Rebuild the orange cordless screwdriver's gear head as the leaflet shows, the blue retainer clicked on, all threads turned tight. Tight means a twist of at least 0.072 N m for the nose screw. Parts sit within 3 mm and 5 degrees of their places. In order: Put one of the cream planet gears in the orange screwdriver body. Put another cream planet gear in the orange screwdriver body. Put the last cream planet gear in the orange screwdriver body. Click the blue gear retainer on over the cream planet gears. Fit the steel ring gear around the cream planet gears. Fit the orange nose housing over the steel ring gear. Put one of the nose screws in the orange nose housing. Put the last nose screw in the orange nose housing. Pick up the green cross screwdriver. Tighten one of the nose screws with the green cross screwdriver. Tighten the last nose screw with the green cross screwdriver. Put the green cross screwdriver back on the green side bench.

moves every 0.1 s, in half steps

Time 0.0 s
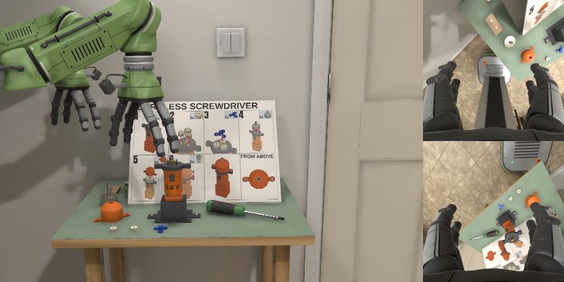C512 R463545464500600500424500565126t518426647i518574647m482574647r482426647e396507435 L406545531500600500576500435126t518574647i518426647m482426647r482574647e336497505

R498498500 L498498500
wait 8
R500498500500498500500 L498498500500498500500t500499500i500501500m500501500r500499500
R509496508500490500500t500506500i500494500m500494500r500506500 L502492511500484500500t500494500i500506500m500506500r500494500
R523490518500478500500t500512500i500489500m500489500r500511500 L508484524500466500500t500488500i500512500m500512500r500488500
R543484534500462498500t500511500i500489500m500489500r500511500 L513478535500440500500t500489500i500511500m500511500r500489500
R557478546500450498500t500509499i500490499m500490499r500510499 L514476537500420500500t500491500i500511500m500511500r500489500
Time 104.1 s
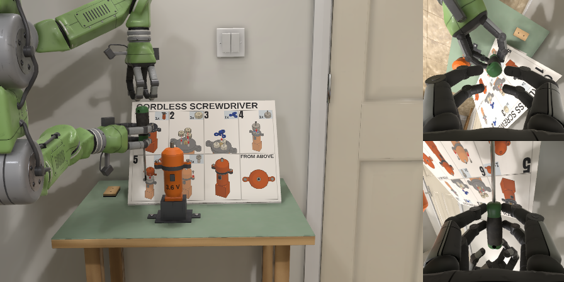C512 R452553526557506582418500557020t518483646i518519646m482523647r482481646e423541398 L453531527501600500460500592032t519524631i518476631m482477631r482524631e389491490

L496554497
L496554497
L498542500502500500500t500496500i500503500m500503500r500497500
L498528500t500494500i500505500m500506500r500495500
L498516498i500505500r500495500
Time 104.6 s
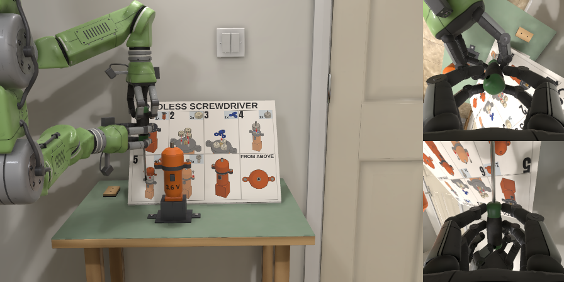C512 R452553526557507582418500557020t518483646i518519646m482523647r482481646e423541398 L453543528500600501460499592026t519520631i518478631m482479631r482522631e388499489

Lt500497500i500505500m500506500r500495500
Lt500498500i500505500m500506500r500495500
Lt500498500i500505500m500506500r500495500
Lt500497500i500505500m500506500r500495500
Lt500497500i500505500m500506500r500495500
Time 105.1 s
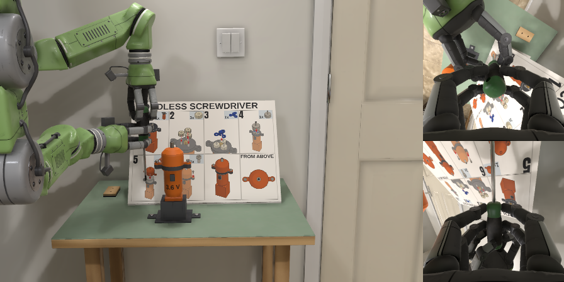C512 R452553526557506582418500557020t518483646i518519646m482523647r482481646e423541398 L453544527500600501460499592015t519516631i518486631m482487632r482514631e388500489

Lt500501500i500505500m500501499r500495500
Li500506499r500494499
Li500506499m500500498r500494499
Li500506499r500494499
Li500506499r500493499
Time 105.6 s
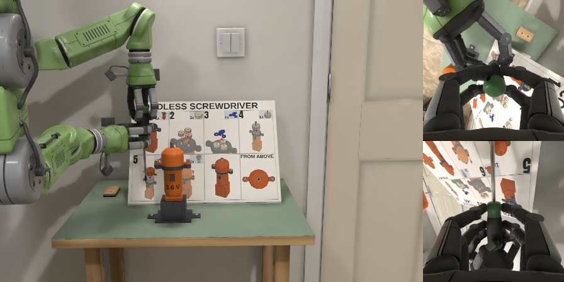C512 R452553526557507582418500557020t518483646i518519646m482523647r482481646e423541398 L453544527500600501460499592012t519517631i518490632m482487631r482511633e388500489

Lt500496499i500504497m500504498r500495497
Lt500491496i500511492m500511494r500488492
Rt500512495i500481492m500479492r500518493 Lt500488493i500518487m500517490r500482487
Rt500504499i500493498m500493498r500506498 Lt500487492i500520485m500519488r500480485
Rt500499500i500501500m500501500r500499500 Li500521486m500520488
Rt500499500i500501500m500501500r500499500
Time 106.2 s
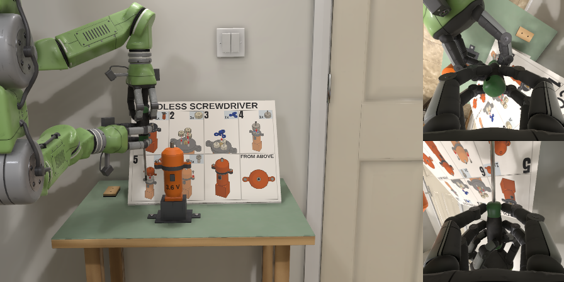C512 R452553526557506582418500557024t518482647i518521646m482524647r482479647e423541398 L453544527500600501460499592010t519515631i518490632m482487630r482510632e388500489

Rt500499500i500501500m500501500r500499500
Rt500498500i500502500m500502500r500498500
Rt500493500i500505500m500505500r500495500
Ri500505500m500505500r500495500
Ri500503500m500502500
Rm500499500
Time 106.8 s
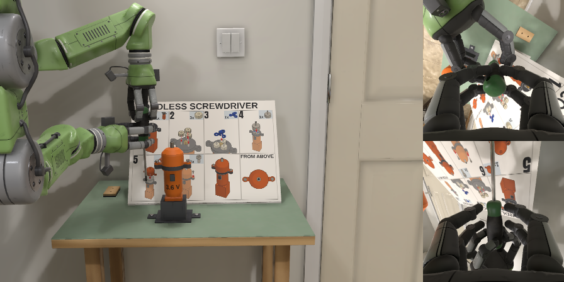C512 R452552526557506582418500557037t518474647i518526646m482529647r482474647e423541398 L453544527500600501460499592010t519515631i518490632m482488631r482510632e388500489

R497500495t500497500i500502500m500499500r500497500
R489498482t500494500i500505500m500503500r500495500
R477496468i500505500r500495500
R470496459
R469496454 L499496496500498500500
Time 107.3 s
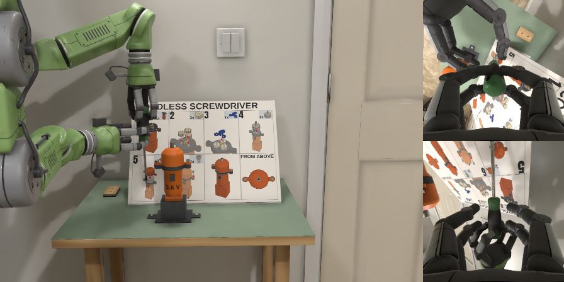C512 R448552520557507582418500557047t518468647i518531647m482532647r482469647e424540394 L453544527500600501460499592010t519515631i518490632m482488631r482510632e388500489

R469496454 L502486488500486500500r500480487
R469494456 L507476481500468500500
R467494456 L512466474500442500500e513484494
R469496456 L513460470498422500500e513482492
R474498463e512494488 L514458466498412500500e510472489
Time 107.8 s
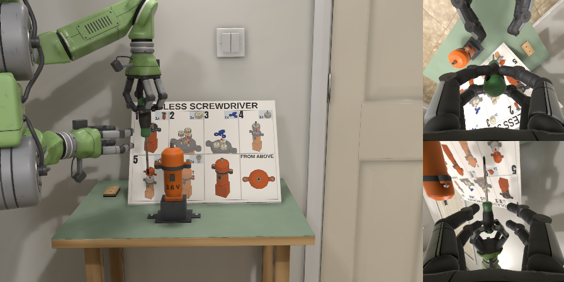C512 R440551508557507582418500557048t518468647i518532647m482532647r482468647e429537385 L456537522500600500424500565010t519515631i518490632m482488631r482510632e390497488

R480496472e516500487 L513458468500410500500e508462487
R488498484e507502495 L514458466500408500500e506456487
Re503500496 L511458467500408500500e506456487
Re500500500 L511460467498408500500e506458487
L513458468498408500500e510464489
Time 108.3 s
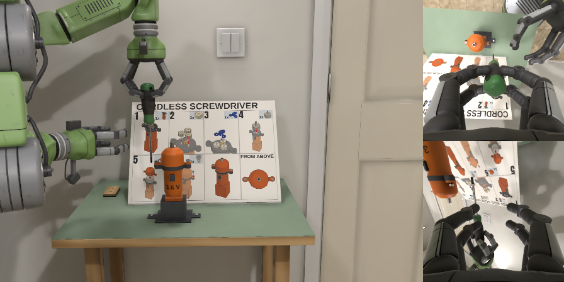C512 R438551506557506582418500557048t518468647i518532647m482532647r482468647e431537383 L459527513500600500401500488010t519515631i518490632m482488631r482510632e392487484

Re500498502 L513458468500410500500e510468489
L513458468500410500500e512474488
L511460467500410500500e514480490
L511460467498414500500e516484490
L508470475500430500500e513490494
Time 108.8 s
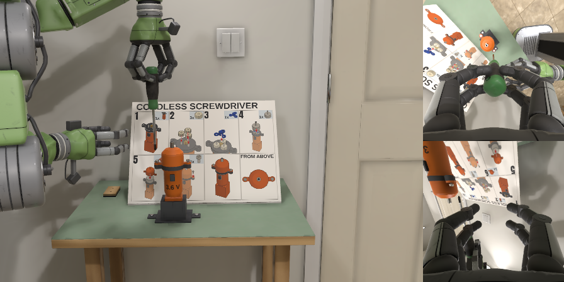C512 R438551506557506582418500557048t518468647i518532647m482532647r482468647e431537384 L463516505500600499439499421010t519515631i518490632m482488631r482511632e395480481

L505480485500452500500e511494496
L501488492500476498500e506496499
R496498499 L499492496e502496500
L496496497500498500500e502498500
Le502498500
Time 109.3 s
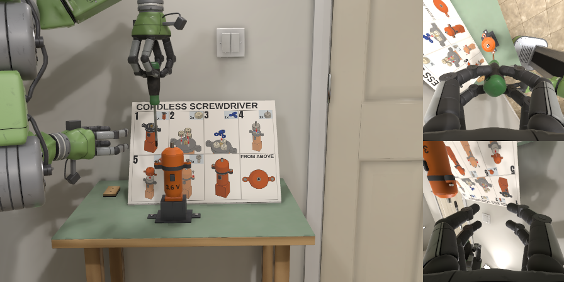C512 R438551506557506582418500557048t518468647i518532647m482532647r482468647e431537384 L464514503500600500453500412010t519515631i518490632m482488631r482511632e396479480

hold
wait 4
R496500501
hold
hold
hold
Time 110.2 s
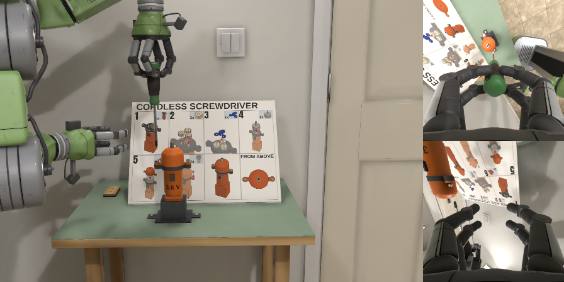C512 R438551506557506582418500557048t518468647i518532647m482532647r482468647e431537384 L464515503500600500453500412010t519515631i518490632m482488631r482511632e396479480

L498504500
L496508501
L496512501
L496514499500500498500
L496524499
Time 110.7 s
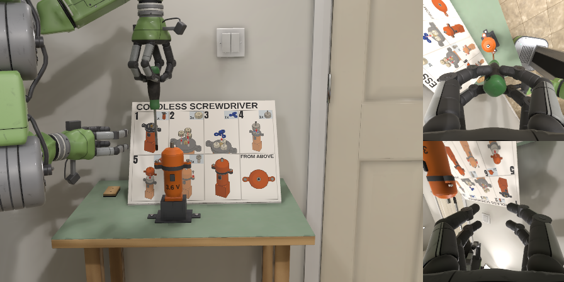C512 R438551506557506582418500557048t518468647i518532647m482532647r482468647e431537384 L464518504500600500453500412010t519515631i518490632m482488631r482511632e396482481

L496534499
L496532499t499487492i501521485m501519487r501481488
L498522500
L498514500
L496514499500508500500
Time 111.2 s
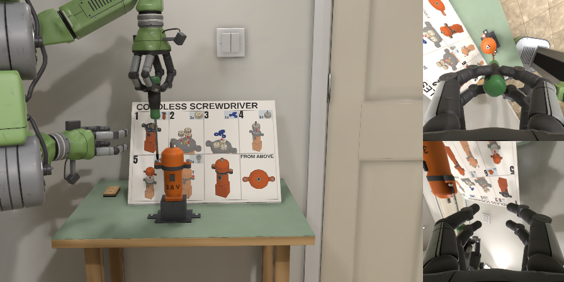C512 R438551506557506582418500557048t518468647i518532647m482532647r482468647e431537384 L464523504501600500452501412010t519516631i518490632m482487631r482510632e395488480

Re500502500 L496514499500544502500e494496499
Re500504500 L498516502500584502500e490480496
Re500504498 L498516502500608500500e488476496
Re500502498 L498516500500614500500e488482496
L496518499502614502500e494492497
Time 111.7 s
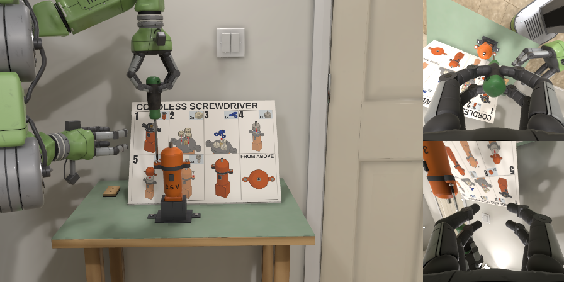C512 R438551506557506582418500557048t518468647i518532647m482532647r482468647e431538384 L464523504501600500404501472010t519516631i518490632m482487631r482510632e394482480

L496518499502614502500
L498518500500614502500e498502500
L498516500500614502500m500519488r500480486e500508500
L498518502500614500500e500510500
L496518501502614500500e498510500
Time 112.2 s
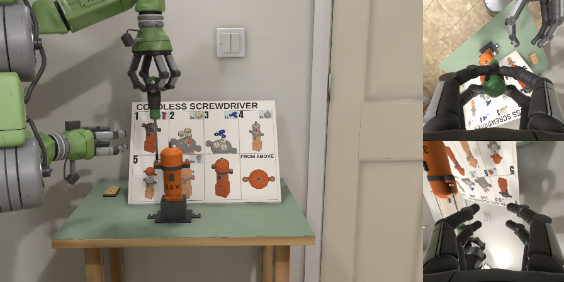C512 R438551506557506582418500557048t518468647i518532647m482532647r482468647e431538384 L464523504501600500425501566010t519516630i518490632m482487631r482510632e393481480

L496516499502614502500e498510498
L496516497502614502500e500510498
L498516500500614502500e500508500
L498518500500614500500e498510500
L496518499500614500500e496510497
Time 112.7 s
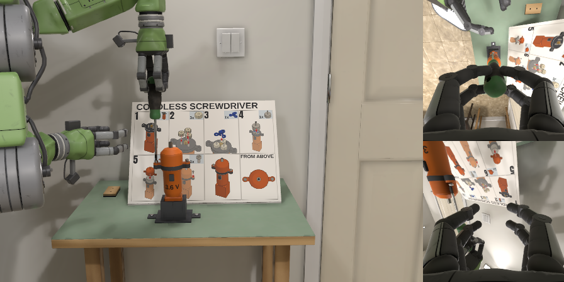C512 R438551506557506582418500557048t518468647i518532647m482532647r482468647e431538384 L465523504501600500516500599010t519516630i518490631m482487630r482510632e394481480

L494516499502616500500e498510498
L496516499502616502500e500510498
L496516497502614502500e500508498
L496516497500614500500e498506498
L496516499500614500500e496508499
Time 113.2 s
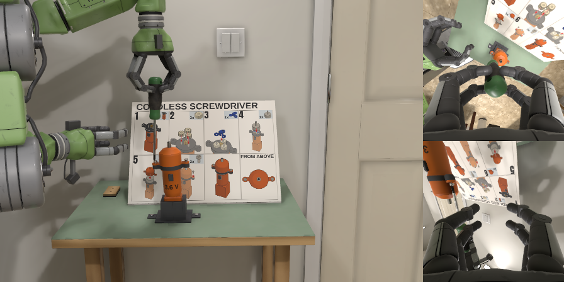C512 R438551506557506582418500557048t518468647i518532647m482532647r482468647e431537384 L464523504501600500592499538010t519516631i518490631m482488630r482511632e393480480

L494516499500614500500e498510500
L494516499502612502500e500510500
L496516501502614502500e500508498
L496516501502608500500e500510500
L496516501500570500500
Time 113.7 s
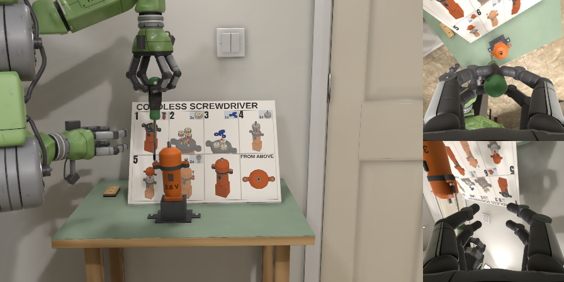C512 R438551506557506582418500557048t518468647i518532647m482532647r482468647e431537384 L464524504501600500584499446010t519516631i518490631m482487629r482511631e393481480

hold
Li500520486m500518490r500480487
hold
L496514499
L496508499500494502500
L496500499500490502500
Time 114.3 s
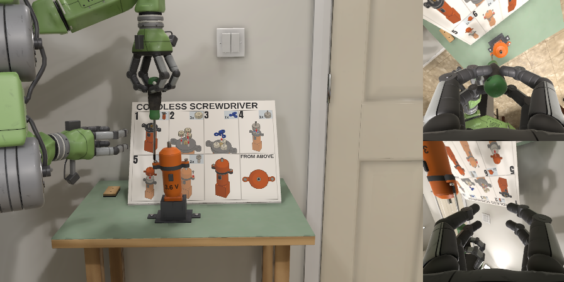C512 R438551506557506582418500557048t518468647i518532647m482532647r482468647e431538384 L464523504500600500583499445010t519516631i518490631m482487630r482511631e393480480

L496498501500490500500
L498496500
L496492497
L496486497
L496480499
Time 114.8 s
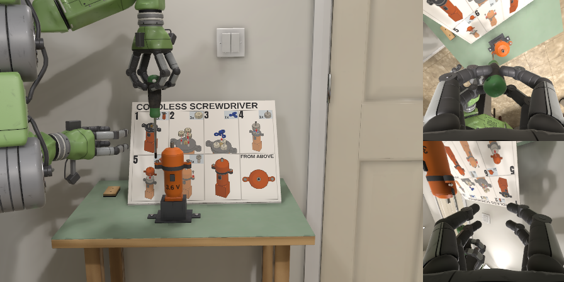C512 R438551506557506582418500557048t518468647i518532647m482532647r482468647e431538384 L464522504501600500585499447010t519516631i518490632m482487630r482510632e393480480

L496478499500498500500
L498484500500484500500
L498490500500466500500
L498494500500438500500t500486491i500521485r500480487
L496494499500416500500
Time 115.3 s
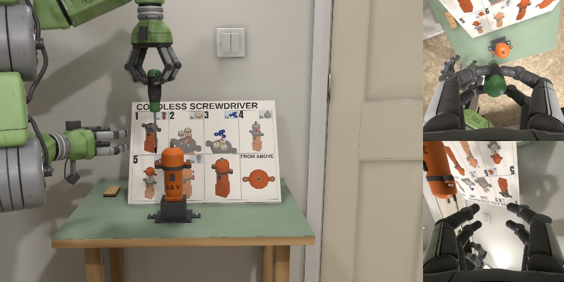C512 R438551506557506582418500557048t518468647i518532647m482532647r482468647e431537384 L464519504501600500597499477010t519516631i518490632m482487630r482510632e394479480

L496496499500404500500
L498496500500402500500e506506501
L498496498500402502500e504498501
L498494498500402500500e502494500
Re500502500 L496496499500400500500e500494500
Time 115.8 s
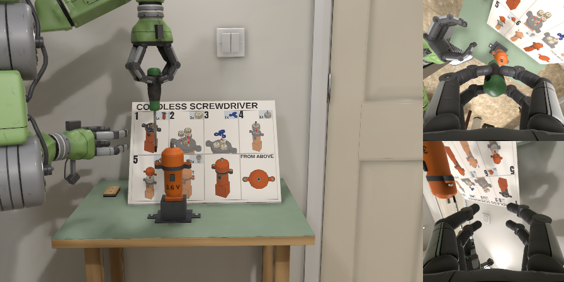C512 R438551506557506582418500557048t518468647i518532647m482532647r482468647e431537384 L464518504500600500579500561010t519515631i518490632m482488630r482510632e395480480

L496496499498400500500
Re500504500 L496494499498402500500e502498502
L498494500500402500500e500494500
L498496500500400500500e502496500
L496496499500400500500e502496500
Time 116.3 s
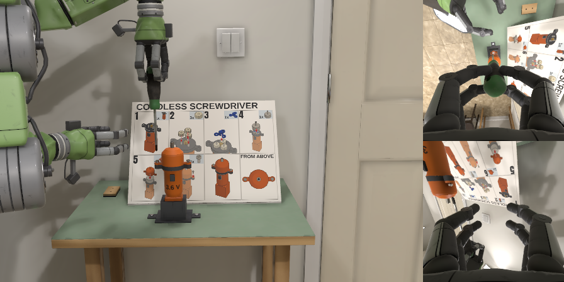C512 R438551506557506582418500557048t518468647i518532647m482532647r482468647e431538384 L464517504501600500502500600010t519515631i518490632m482488630r482510632e395480480

L496496499500402500500e502498500
L496494499500400500500e504498501
L496496499498400500500e504498503
L498494500498400500500e502496502
L498496500500400500500e504498501
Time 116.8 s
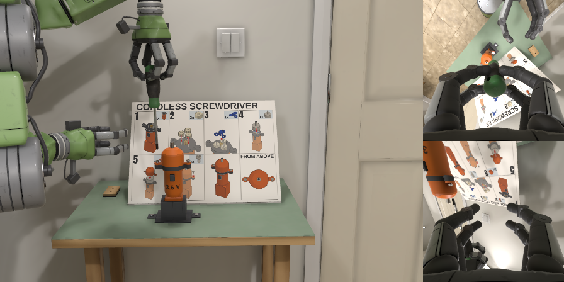C512 R438551506557506582418500557048t518468647i518532647m482532647r482468647e431537384 L464516504500600500423500564010t519515631i518490632m482488630r482510632e395479480

L496496497500400500500e502498500
L496494497500402500500e502498500
L496494499498402500500e502496502
L498494500498400500500e502498502
L498494500500400500500e502498500
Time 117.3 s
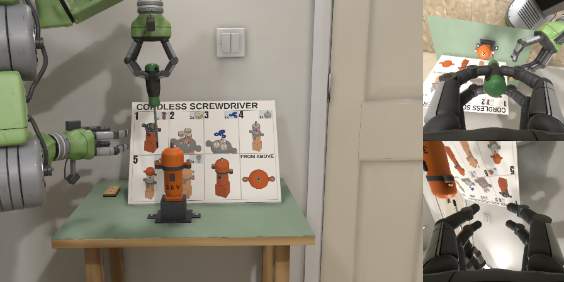C512 R438551506557506582418500557048t518468647i518532647m482532647r482468647e431537384 L464516504500600499401500489010t519515631i518490632m482488630r482510632e395479480

L498496500500402500500e502498500
L496494499500406500500e500496500
L496494499500424500500
Re500502500 L496494499500448500500e500500500
L498496500500474498500
